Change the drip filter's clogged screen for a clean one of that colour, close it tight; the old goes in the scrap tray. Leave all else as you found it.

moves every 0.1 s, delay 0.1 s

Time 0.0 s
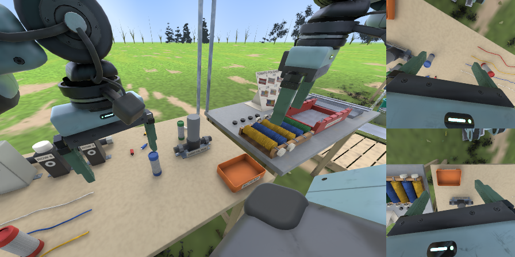C534 R554536319500600500425500434110e623501289 L466552295500600500425500434110e420510236

hold
B501498500
B505493499
B509486497
B513479496
B516473495
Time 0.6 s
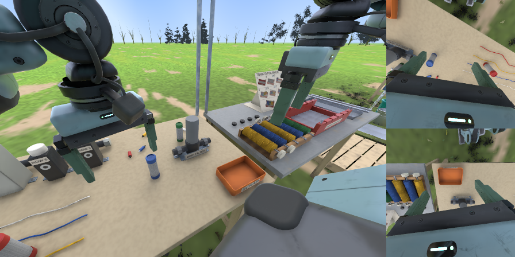C534 R554536319500600500425500434110e623502290 L466552295500600500425500434110e420510236

B519469495
B521468495
B521468494
B520468494
B518470495
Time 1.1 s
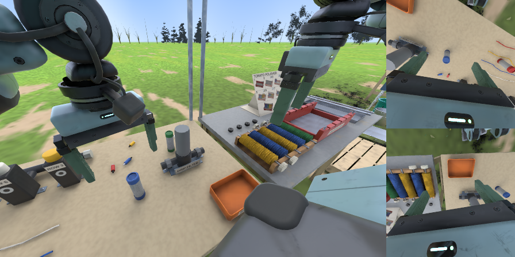C534 R554536319500600499425500434110e623501289 L466552295500600500425500434110e420510235

B516474496
B512480496
B508487497
B504494499
hold
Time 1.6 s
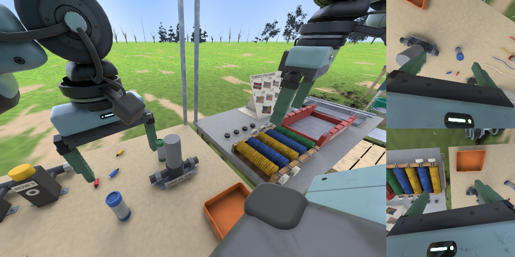C534 R554536319500600499425500434110e623501288 L466552295500600500425500434110e420510235

hold
hold
hold
R498501501500501500500 L500500501500500500470
R489503503500509500500 L498501501501497501500
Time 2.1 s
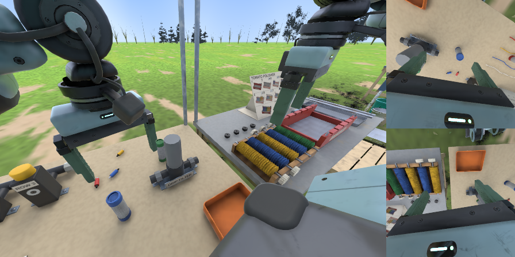C534 R554536319500600499425500434110e623501289 L466552295500600500425500434106e420510236

R477506505500519500500 L496501501503494502500
R463510508500529500500e472473508 L494502503505491502500
R453514511500537501500e465478524 L493502504507488503500
R447516513500542501500e460483532 L492503505508487502500
R444516513500544501500e454486533 L492503506509486501500
